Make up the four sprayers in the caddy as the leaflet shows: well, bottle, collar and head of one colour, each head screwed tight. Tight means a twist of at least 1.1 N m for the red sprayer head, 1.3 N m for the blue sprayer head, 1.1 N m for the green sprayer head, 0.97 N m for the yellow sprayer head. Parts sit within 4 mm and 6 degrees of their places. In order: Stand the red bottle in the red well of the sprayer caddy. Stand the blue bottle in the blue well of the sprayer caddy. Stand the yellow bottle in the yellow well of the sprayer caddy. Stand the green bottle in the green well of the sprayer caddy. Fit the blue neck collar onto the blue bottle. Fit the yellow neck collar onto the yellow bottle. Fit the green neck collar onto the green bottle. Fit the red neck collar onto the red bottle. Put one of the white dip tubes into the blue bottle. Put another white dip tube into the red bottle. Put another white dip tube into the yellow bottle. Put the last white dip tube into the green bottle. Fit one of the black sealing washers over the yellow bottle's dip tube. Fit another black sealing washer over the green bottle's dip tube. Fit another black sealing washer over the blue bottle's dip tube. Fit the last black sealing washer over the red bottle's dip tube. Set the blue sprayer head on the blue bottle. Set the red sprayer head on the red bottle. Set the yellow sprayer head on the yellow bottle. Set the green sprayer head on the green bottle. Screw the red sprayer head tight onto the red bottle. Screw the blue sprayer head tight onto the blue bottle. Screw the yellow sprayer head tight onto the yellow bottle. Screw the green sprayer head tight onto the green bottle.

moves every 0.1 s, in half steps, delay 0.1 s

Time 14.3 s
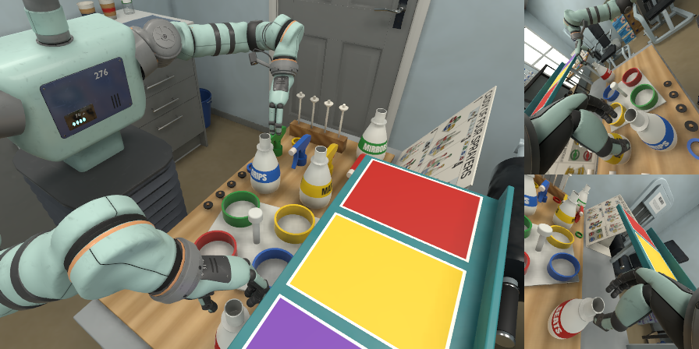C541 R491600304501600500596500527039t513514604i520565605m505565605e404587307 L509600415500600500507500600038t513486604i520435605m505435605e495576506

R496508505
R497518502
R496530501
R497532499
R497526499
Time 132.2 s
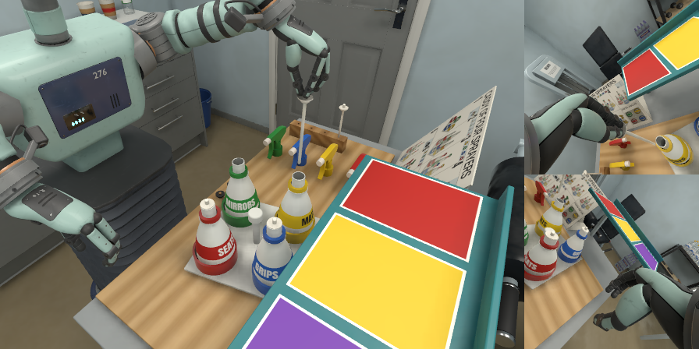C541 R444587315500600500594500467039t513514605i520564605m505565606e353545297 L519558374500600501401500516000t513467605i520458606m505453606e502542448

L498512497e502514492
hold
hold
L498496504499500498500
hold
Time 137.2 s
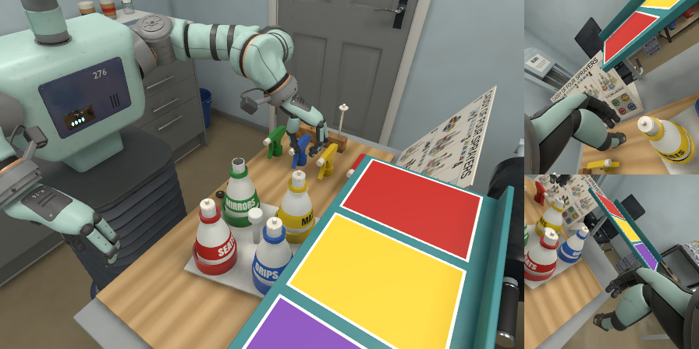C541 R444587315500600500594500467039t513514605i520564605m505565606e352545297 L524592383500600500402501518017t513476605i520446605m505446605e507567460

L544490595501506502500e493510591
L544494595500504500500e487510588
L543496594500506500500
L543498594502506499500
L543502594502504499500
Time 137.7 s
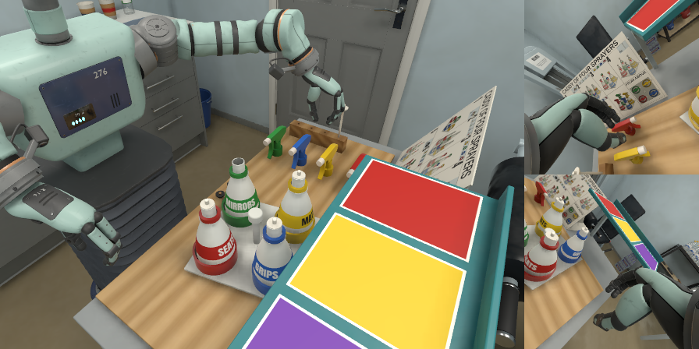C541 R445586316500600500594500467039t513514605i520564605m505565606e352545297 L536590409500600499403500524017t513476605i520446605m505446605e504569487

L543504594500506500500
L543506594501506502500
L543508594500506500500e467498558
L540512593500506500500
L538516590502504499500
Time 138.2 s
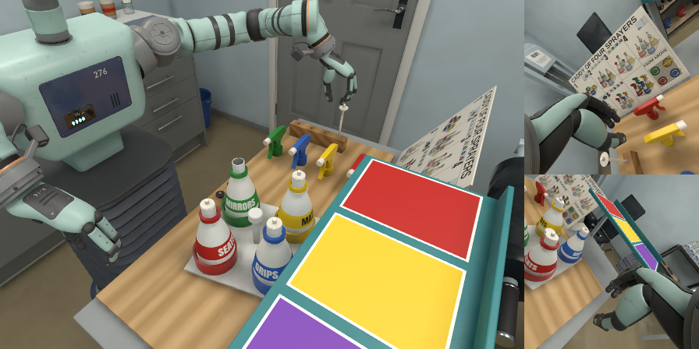C541 R445587316500600500594500467039t513514605i520564605m505565606e353545297 L549592435500600499405500530017t513476605i520446605m505446605e495568508

L535522578502504499500
L528526563
L518526541
L506522520
L499512506
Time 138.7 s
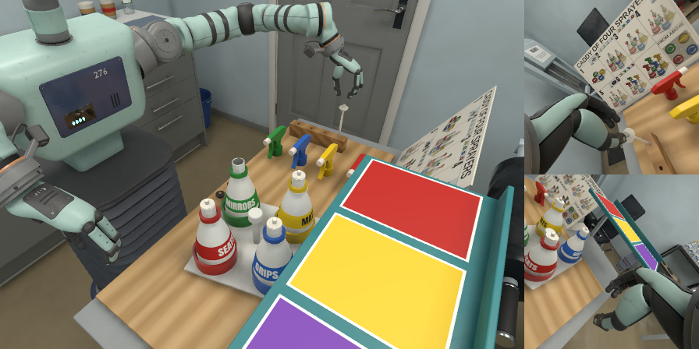C541 R445586316500600500594500467039t513514605i520564605m505565606e353545297 L558599454500600500406500533017t513476605i520446605m505446605e487566518

L498502501
hold
hold
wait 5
L496496498
L495496496
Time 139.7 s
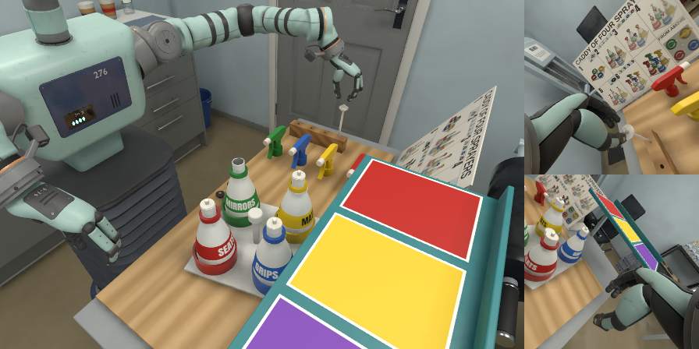C541 R445586316500600500594500467039t513514605i520564605m505565606e353545297 L558601455500600500405500533017t513476605i520446605m505446605e487567518

hold
hold
hold
L498506501
L498514501
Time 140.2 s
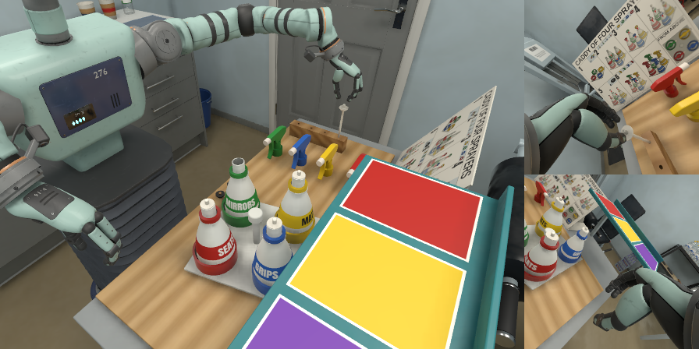C541 R445586316500600500594500467039t513514605i520564605m505565606e353545297 L558601455500600500405500533017t513476605i520446605m505446605e487567518

L498522501
L497524499
L496514501
hold
L498498501
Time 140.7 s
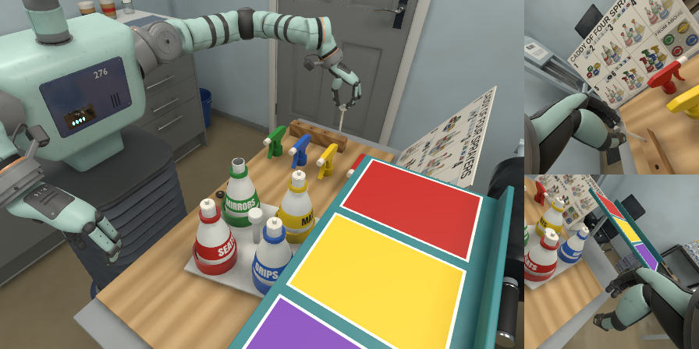C541 R445586316500600500594500467039t513514605i520564605m505565606e353545297 L558607455500600500405500533017t513476605i520446605m505446605e487570518

Lt500496500i500503500m500503500
Lt500494500i500505500m500505500
Lm500505500
Lt500494500i500505500m500505500
Lt500495500i500505500m500505500
Lt500495500i500505500m500505500
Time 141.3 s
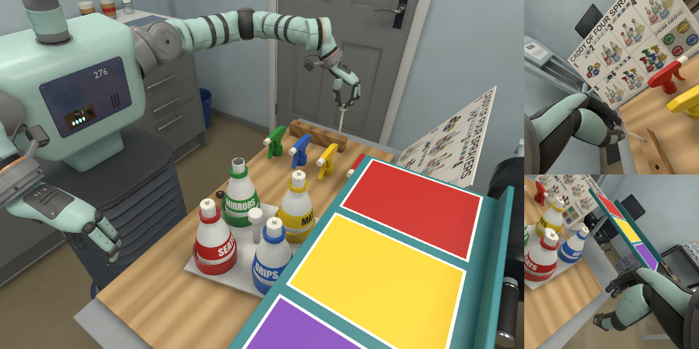C541 R445586316500600500594500467039t513514605i520564605m505565606e353545297 L558607455500600500405500533006t513470605i520451605m505451605e487570518

Lt500494500i499506500m500505500
Lt500497499i499502499m500501499
Lt500495498m500501499
Lm500501498
hold
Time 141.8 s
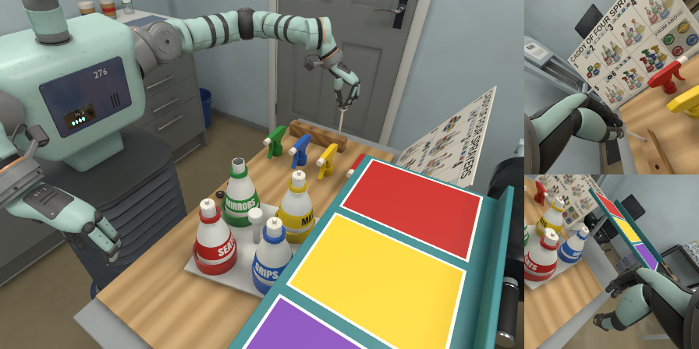C541 R445586316500600500594500467039t513514605i520564605m505565606e353545297 L558607455500600500405500533001t513468605i520455606m505454606e487570518

L496494501t500497499i499502499
L496486501
L498476501
L498452501
L494430499
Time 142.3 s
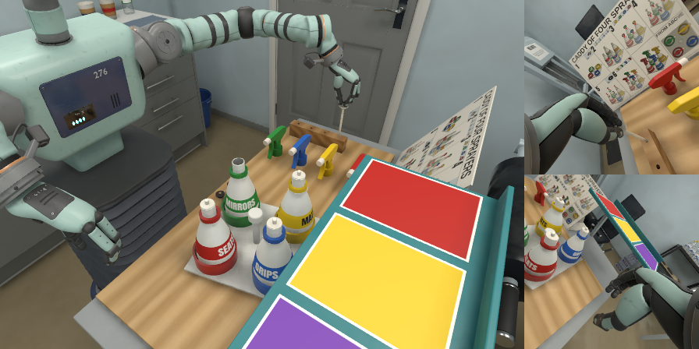C541 R445586316500600500594500467039t513514605i520564605m505565606e353545297 L558605455500600500405500533001t513467605i520454605m506453605e487569518

L486416490
L475412476
L456422459
L443434447
L436444439
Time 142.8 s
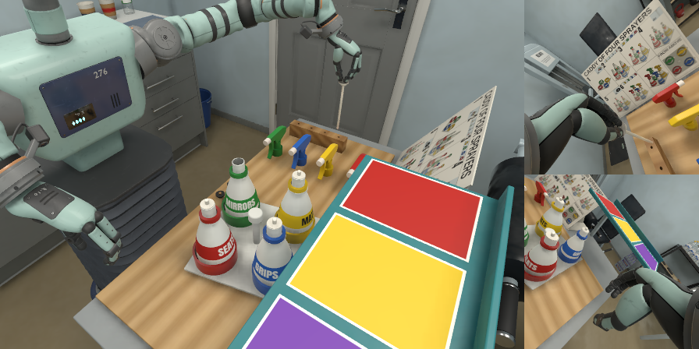C541 R445586316500600500594500467039t513514605i520564605m505565606e353545297 L552584449500600500405500533001t513467605i520454605m506453605e488560516

L434452436
L432458434
L431460433
L429462432
L429462432
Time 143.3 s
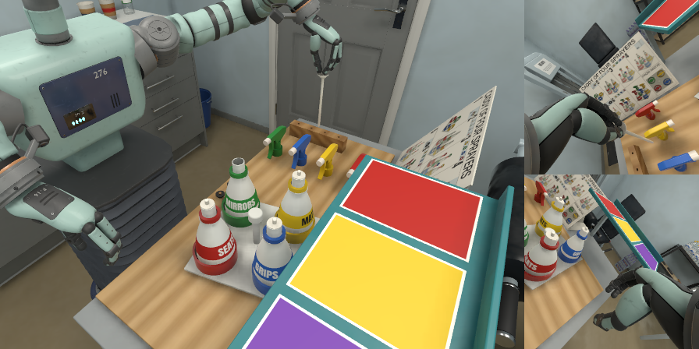C541 R445586316500600500594500467039t513514605i520564605m505565606e353545297 L535572431500600500405500532001t513467605i520454605m506453605e495555506

L429464432
Re502502499 L429468432e527474429
L427470431
L427470431
L427472431
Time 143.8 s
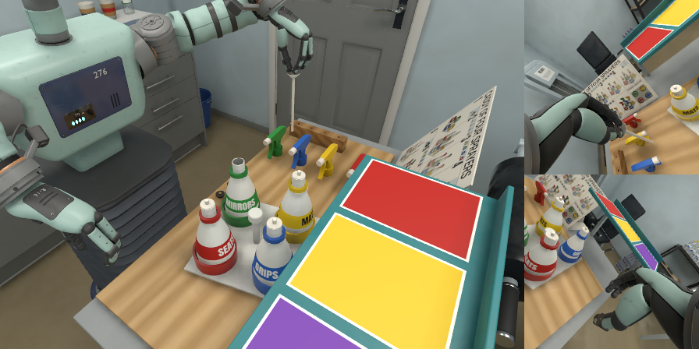C541 R445587316500600500594500467039t513514605i520564605m505565606e353546297 L515563412500600500405500532001t513467605i520454605m506453605e502547489

L427476431
L427480431e498460417
L429482432e492464416
L434492441e487464430
L445502450e483466446
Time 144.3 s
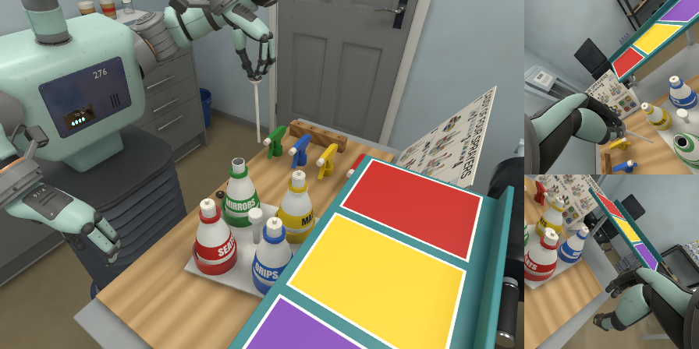C541 R445587316500600500594500467039t513514605i520564605m505565606e353546297 L496557392500600501405500532001t513467605i520454605m506453605e501533466

L465510468
L482516488
L494510499
hold
hold
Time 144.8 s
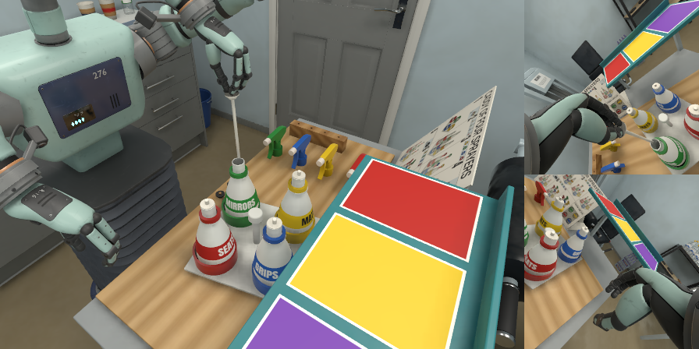C541 R444587315500600500594500467039t513514605i520564605m505565606e353546297 L487560384500600500405500532001t513467605i520454605m506453605e499529457

L498498504
hold
hold
hold
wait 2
L501498504
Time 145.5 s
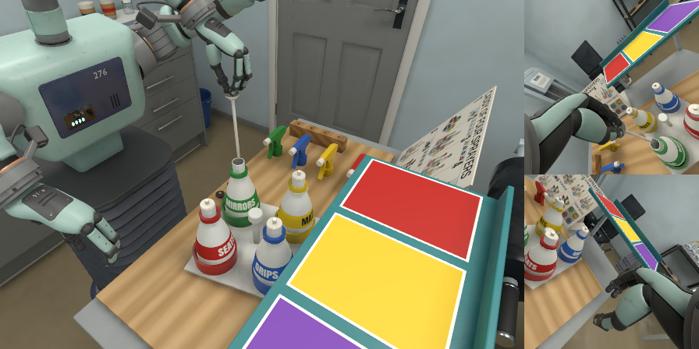C541 R445587316500600500594500467039t513514605i520564605m505565606e353546297 L487561384500600500405500533001t513467605i520454605m506453605e499529458

L502498506
hold
hold
hold
L497508502
L492522503
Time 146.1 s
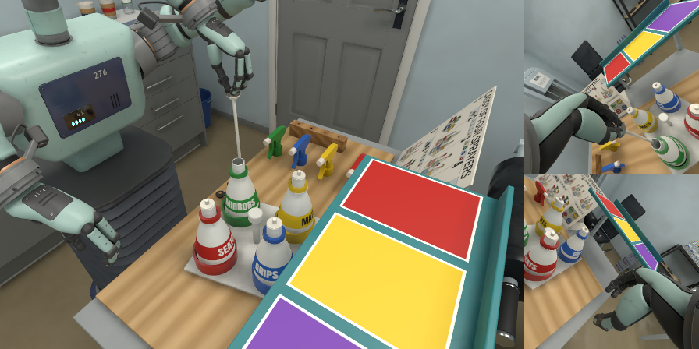C541 R445587316500600500594500467039t513514605i520564605m505565606e353546297 L487561384500600500405500533001t513467605i520454605m506453605e499529458

L495542503
L498562501
L501576502e521554491
L499582503e522562490
L499582503e518562491
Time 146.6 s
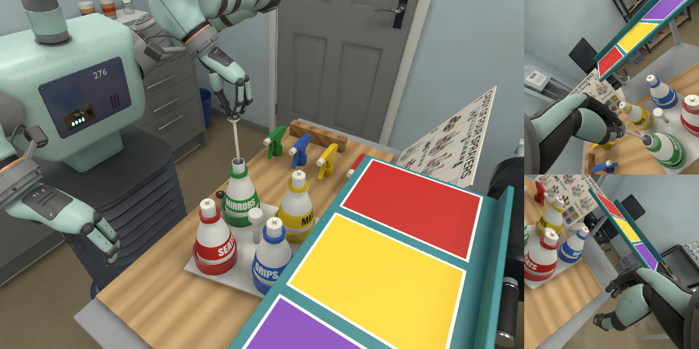C541 R444587316500600500594500467039t513514605i520564605m505565606e353546297 L487575384500600500405500533001t513467605i520454605m506453605e502537457

L499578503
L498566501
L498554501
L499536503
L499522503t499497499i500501500
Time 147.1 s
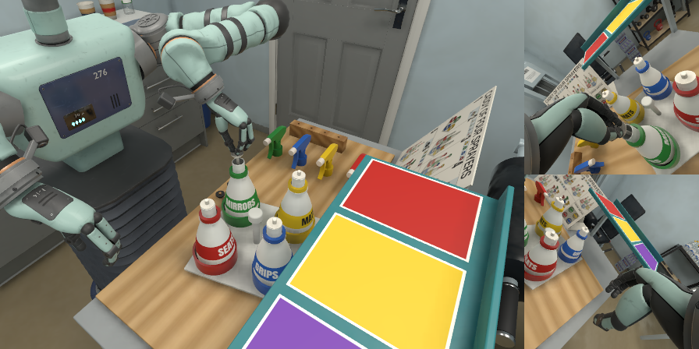C541 R444587316500600500594500467039t513514605i520564605m505565606e353546297 L487596384500600500405500533001t513467605i520454605m506453605e505551455

L499510503t500499500m500501500
Lt500501500i500499500m500499500
Lt500502500i500499500m500498500
Lt500502500i500498500m500498500
Lt500503500i500497500m500497500
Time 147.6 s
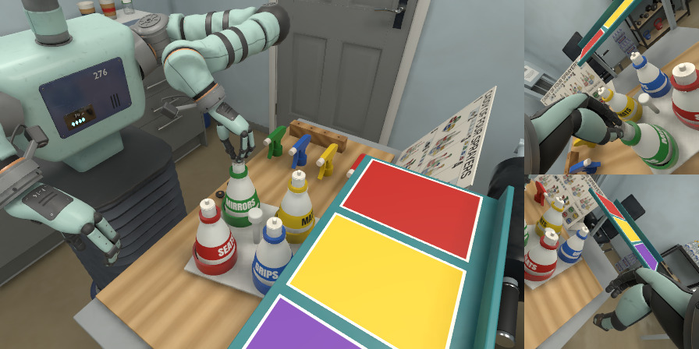C541 R445587316500600500594500467039t513514605i520564605m505565606e353546297 L487599384500600500405500533003t513468605i520453605m506452605e506553455

Lt500506500i500494500m500494500
Lm500496500
hold
hold
hold
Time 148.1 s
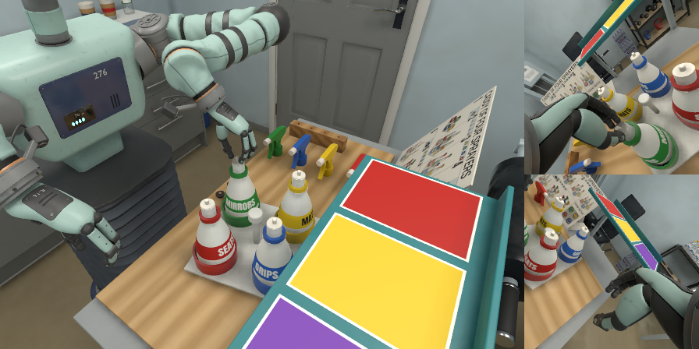C541 R445587316500600500594500467039t513514605i520564605m505565606e353546297 L487599384500600500405500533014t512474605i520447605m506447605e506553455

hold
R504480517 L505478511500502500500
R510468534500498500500t500503500i500497500m500497500 L515460523t500502500i500498500m500498500e502490532
R523474564500494500500t500504499i500498499m500498499 L535470549500506500500t500507500i500493500m500492500e507512568
R534486590500492500500t500502500i500498500m500498500 L553490576500510500500t500513500i500487500m500487500
R538496604500490500500t500503500i500498500m500498500 L563508588500512500500t500513500i500487500m500487500
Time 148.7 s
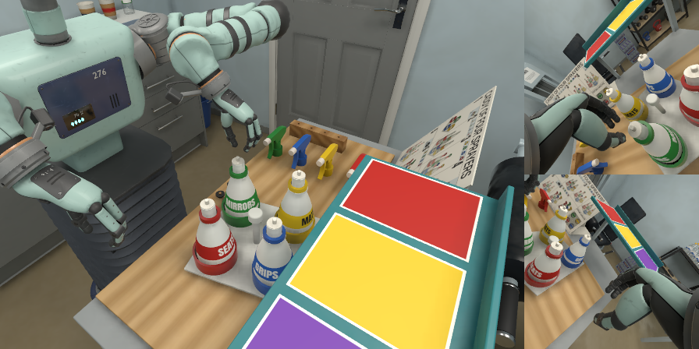C541 R447582323500600500595500469035t513516605i520563605m505563605e359544296 L491594389500600500406500535019t512476605i520445606m506445605e506553463

R539504606500490500500t500506499i500497500m500497499e598486510 L566520588500512500500
R538510604500490500500t500502500i500499500m500499500e603486518 L564526585500512500500
R536514601500490500500t500499500e604494522 L560530583500512500500
R534518598502490499500i500501500e605504531 L558534579502512499500
R535520599502490499500i500501500 L558538579501512497500
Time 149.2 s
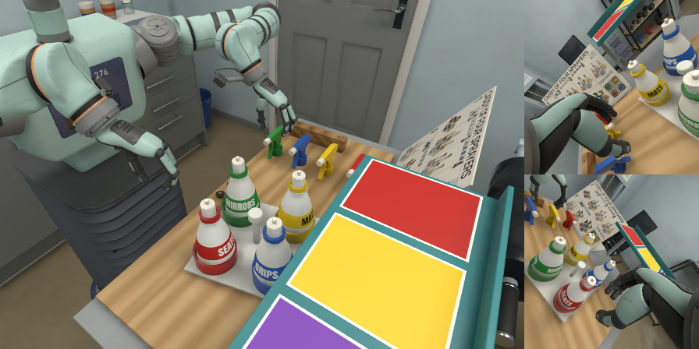C541 R458585351499600499598500478029t513519604i520561605m505561605e386541300 L509600413499600500411499546044t512489605i520432606m506432605e500561498

R535524599501490497500 L556542578499510498500
R534528598500490500500 L554546574500510500500
R534530595500490500500 L546548563500510500500
R533532593502490499500 L536546551500508500500
R532536592503490498500 L521538532
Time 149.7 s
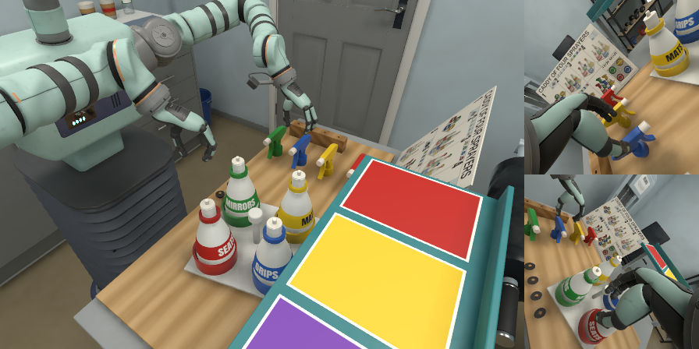C541 R469592379499600499599501487032t513517604i520561605m505562605e414542314 L525613433500600500416500555044t512489605i520432606m506432605e486556517

R534540590503490498500 L509528513
R531546587501490497500 L499514503
R529552584501490497500
R527560580502490499500e546560570
R526566576502492499500e539568566
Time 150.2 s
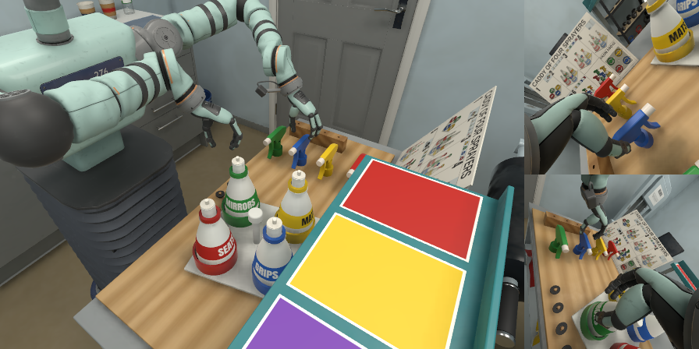C541 R478605404499600499600500496032t513517604i520562605m505562605e432550335 L528620438500600500417500556044t512489605i520432606m506432605e485556519

R523578564502494499500e528570561
R519586550
R511584531502498496500
R503578512 L497498499
R498560501
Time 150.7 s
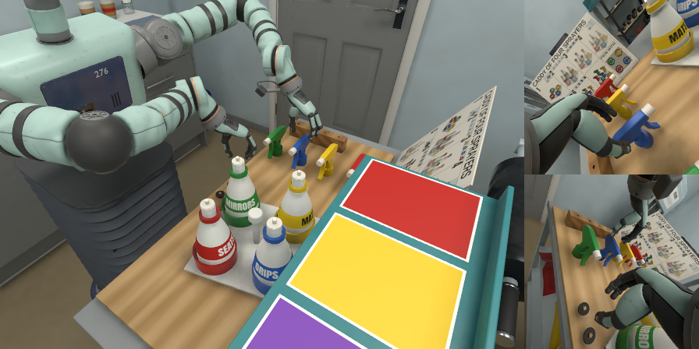C541 R485627421499600499600501501032t513517604i520562605m505562605e439568350 L528620438500600500417500556044t512489605i520432606m506432605e485556519

R499540498
R499518498
hold
R498498497500500500500
hold
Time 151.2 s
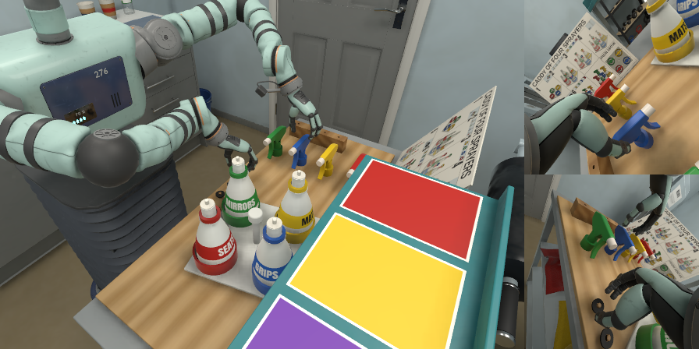C541 R485637421500600500600500501032t513517604i520562605m505562605e438575352 L528620438500600500417500556044t512489605i520432606m506432605e485557519

hold
R497496499
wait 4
L495496496
hold
hold
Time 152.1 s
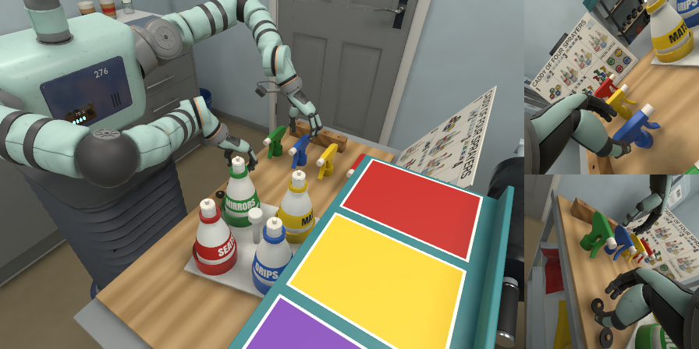C541 R485637421500600500600500501032t513517604i520562605m505562605e438575351 L528620438500600500417500556044t512489605i520432606m506432605e485557519

hold
R500504500
R503514501
R500522500 L497496499
R497524499
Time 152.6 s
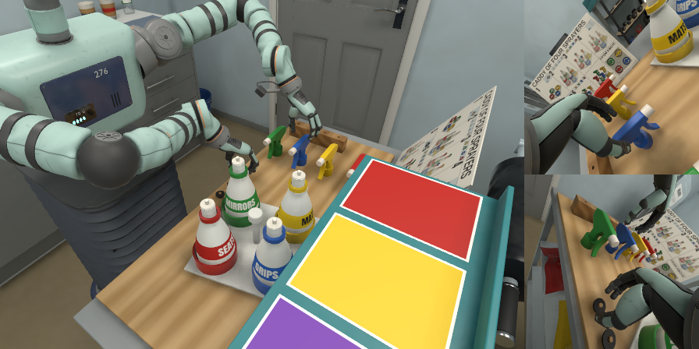C541 R486640421500600500600500501032t513517604i520562605m505562605e438576352 L528620438500600500417500556044t512489605i520432606m506432605e485557519

R497516499
hold
hold
Rt500503500i500498500m500497500
Rt500505500i500495500m500495500
R497496499
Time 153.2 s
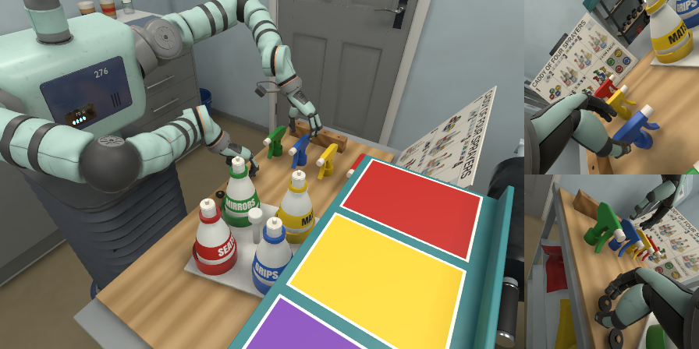C541 R485643421500600500600500501030t513518604i520561605m505560605e438579352 L528620437500600500417500556044t512489605i520432606m506432605e485557519

Rt500504500i500495500m500495500
Rt500504500i500495500m500495500
Rt500504500m500495500
Rt500499500i499500500m500499500
Rt500502499i499500499
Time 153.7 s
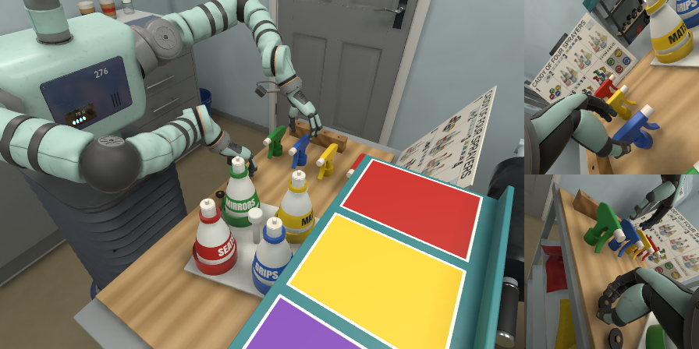C541 R485643421500600500600500501020t513522605i520555606m505554606e438579352 L528620437500600500417500556044t512489605i520432606m506432605e485557519

hold
Rt500504499i500498500m500498499
hold
R497496499
R497488499
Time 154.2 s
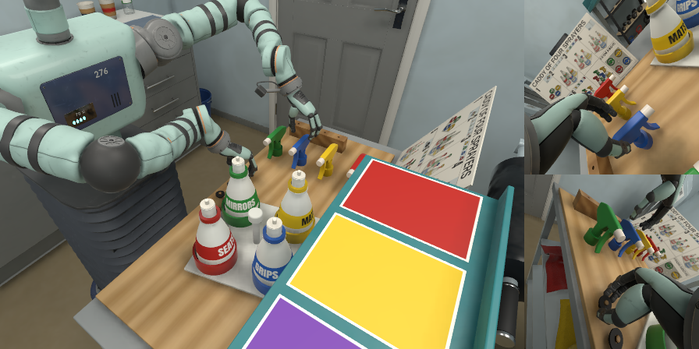C541 R485643421500600500600500501020t513522604i520555606m505555605e438579352 L528620437500600500417500556044t512489605i520432606m506432605e485557519

R499474498
R504452488
R514434474
R526422459
R534418446e493446461
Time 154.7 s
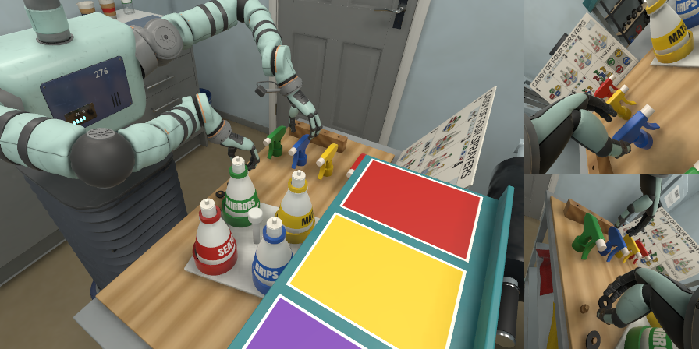C541 R488632417500600500600500501020t513522604i520555606m505554605e438573349 L528620438500600500417500556044t512489605i520432606m506432605e485557519

R538418438
R542420436
R543424435
R544426432
R546428431
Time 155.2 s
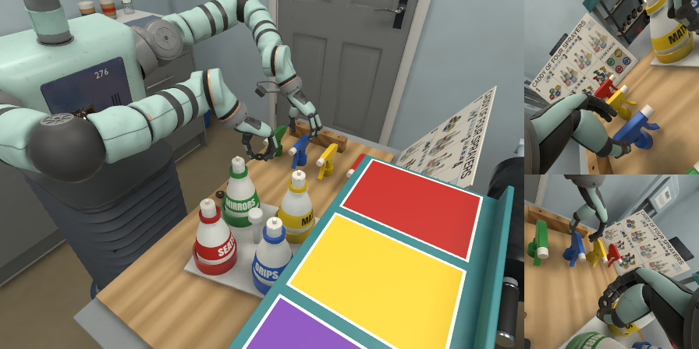C541 R500610400500600500600500501020t513522604i520555606m505554605e435560338 L528620437500600500417500556044t512489605i520432606m506432605e485557519

R545432430
R546434429
R546436429
R544446432
R537462440
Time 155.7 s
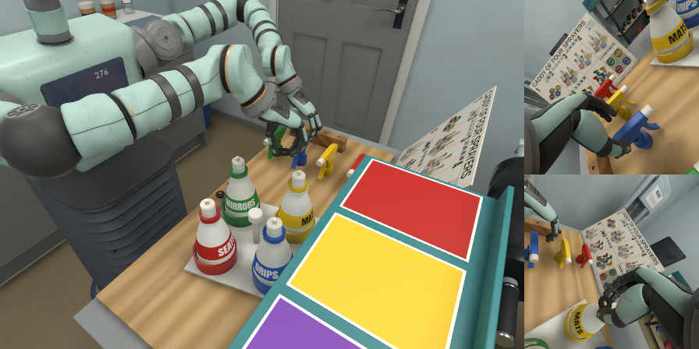C541 R514593380500600500600500501020t513522604i520555606m505554605e432554333 L528620437500600500417500556044t512489605i520432606m506432605e485557519

R524484457
R513504477
R503506491
hold
hold
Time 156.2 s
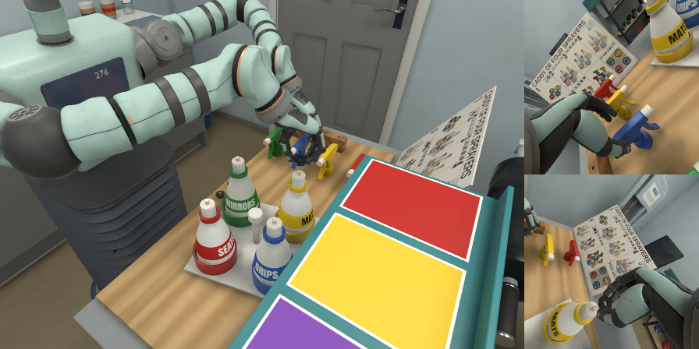C541 R519591372500600500600500501020t513522604i520555606m505554605e432554334 L528620437500600500417500556044t512489605i520432606m506432605e485557519

hold
R497498499
hold
hold
hold
R497504499
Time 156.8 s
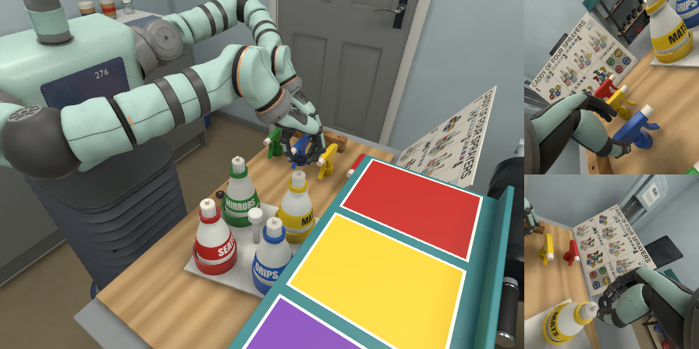C541 R520591372500600500600500501020t513522604i520555606m505554605e432554334 L528620437500600500417500556044t512489605i520432606m506432605e485557519

R497514499
R497522499
R496528498
R496524498
R497516499
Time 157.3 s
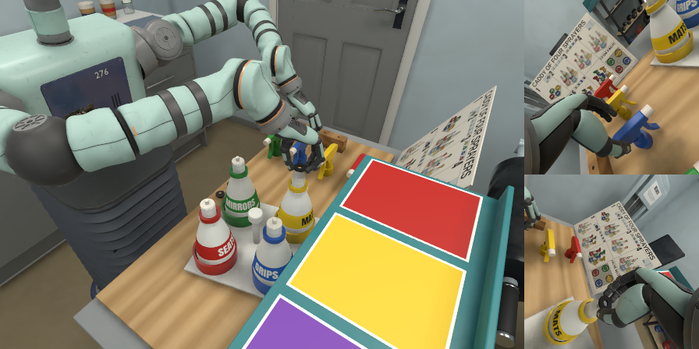C541 R520597372500600500600500501020t513522604i520555606m505554605e432557333 L528620437500600500417500556044t512489605i520432606m506432605e485557519

R497512499
R496510498t500502500m500499500
Rt500501500i500499500
Rt500499500i500501500m500501500
Rt500499500i500502500m500502500
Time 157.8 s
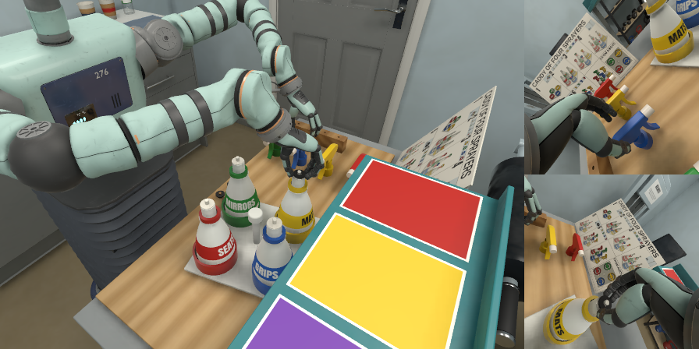C541 R520600372500600500600500501021t513522604i520555606m505555606e432560333 L528620437500600500417500556044t512489605i520432606m506432605e485557519

Rt500498500i500503500m500503500
Rt500497500i500503500m500503500
Rt500496500i500505500m500505500
Rt500498500
Rt500499500
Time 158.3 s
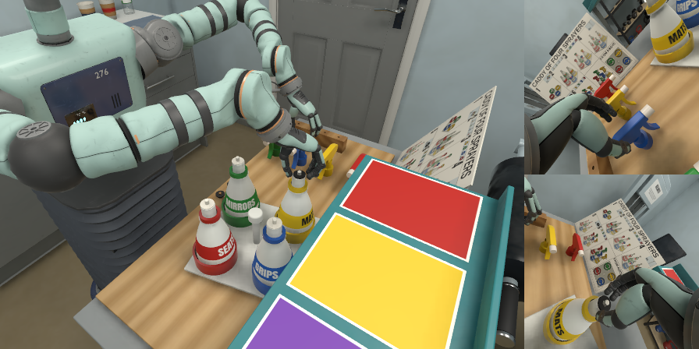C541 R520600372500600500600500501029t512518604i520560606m505559606e432560333 L528620437500600500417500556044t512489605i520432606m506432605e485557519

hold
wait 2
R494474502
R488454508t500499500
R464458529
R440470554
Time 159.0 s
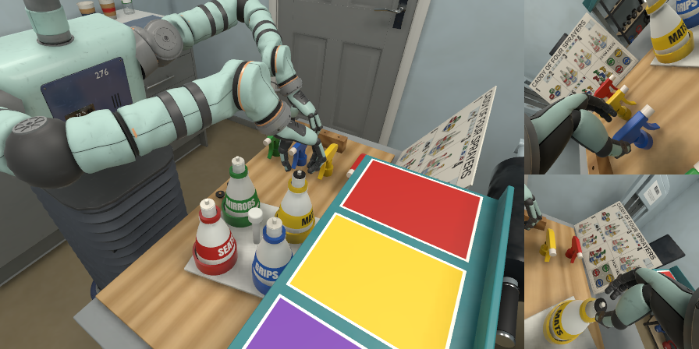C541 R519596373500600500600500501031t512518604i520562606m505561606e432557333 L528620437500600500417500556044t512489605i520432606m506432605e485557519

R426492566
R423514568e495482496
R426530569
R429538566
R431548563
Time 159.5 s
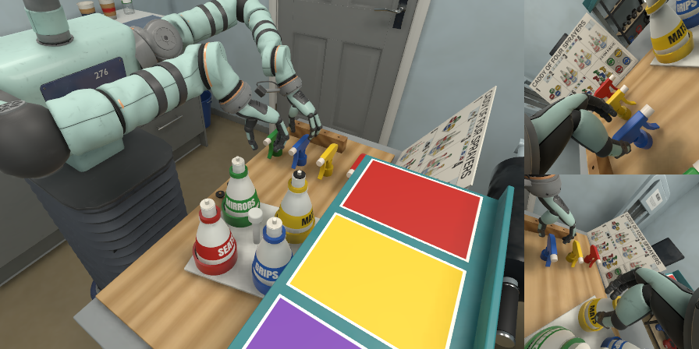C541 R501596390501600499600499501032t512517604i520562606m505561606e430551331 L528620438500600500417500556044t512489605i520432606m506432605e485557519

R434558560
R440566554
R446574548
R454582540
R463586532
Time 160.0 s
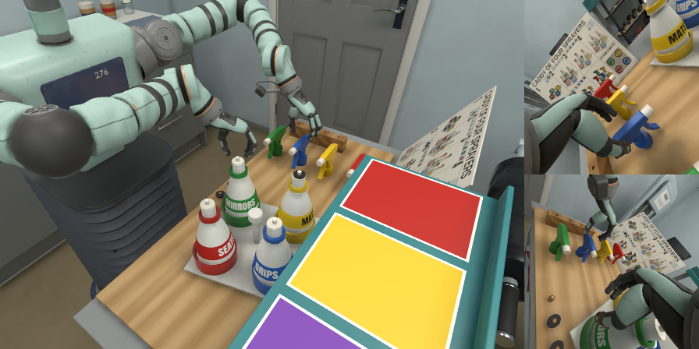C541 R484614406500600500600500501032t512517604i520562606m505561606e434557336 L528620437500600500417500556044t512489605i520432606m506432605e485557519

R474582522
R483572511
R491554504
R496536501
R497516499
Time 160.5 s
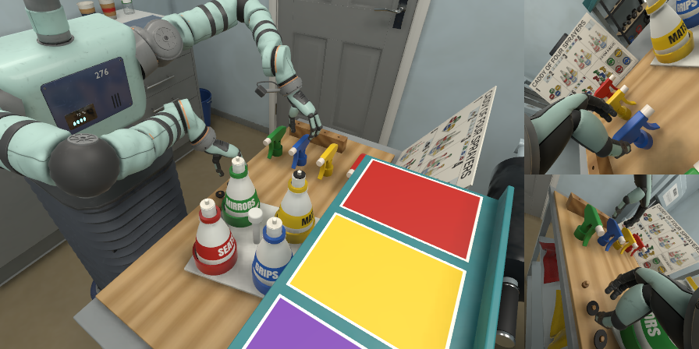C541 R478635411500600500600500501032t512517604i520562606m505561606e436571341 L528620437500600500417500556044t512489605i520432606m506432605e485557519

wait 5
R497498499
hold
hold
hold
R497504499
R498514501
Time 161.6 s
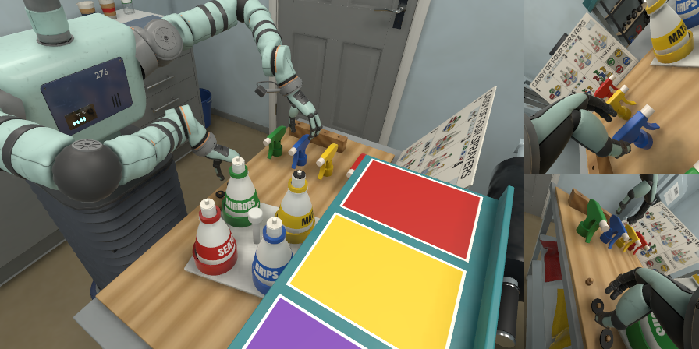C541 R478638411500600500600500501032t512517604i520562606m505561606e436573341 L528620437500600500417500556044t512489605i520432606m506432605e485557519

R500522500
R497524499
R497514499
hold
hold
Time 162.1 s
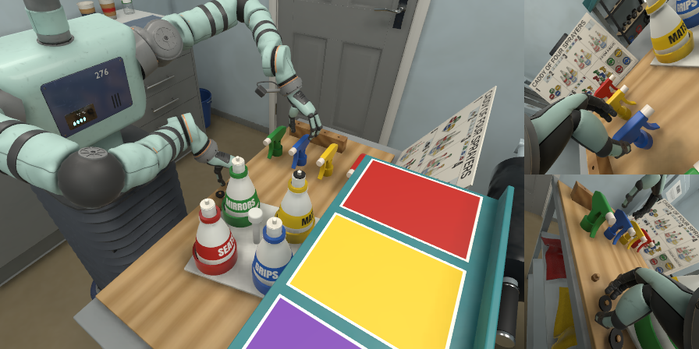C541 R479643411500600500600500501032t512517604i520562606m505561606e435577342 L528620437500600500417500556044t512489605i520432606m506432605e485557519

Rt500503500i500496500m500497500
Rt500505500i500494500m500494500
Ri500494500
Rt500504500i500493500m500494500
Rt500504500i500494500m500494500
Rt500502500i500493499m500494499
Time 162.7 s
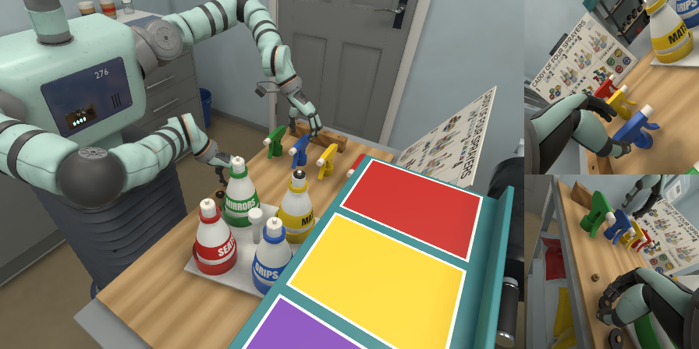C541 R479643411500600500600500501021t512522604i520554606m505555606e435577342 L528620437500600500417500556044t512489605i520432606m506432605e485557519

Ri500498499m500499499
hold
Rm500500499
Rt501503499
hold
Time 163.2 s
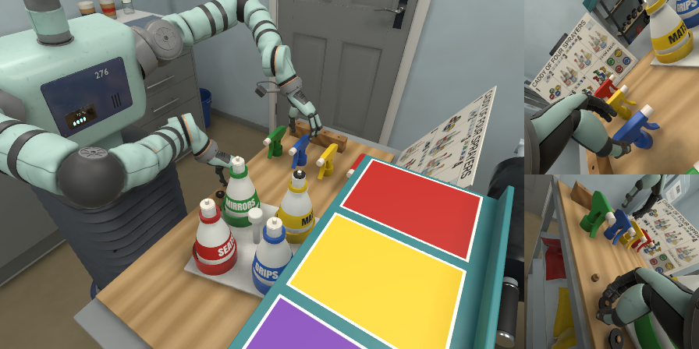C541 R479643411500600500600500501020t512521605i521553605m505554605e435577342 L528620437500600500417500556044t512489605i520432606m506432605e485557519

hold
R497488499
R497476499
R497454499
R496430498
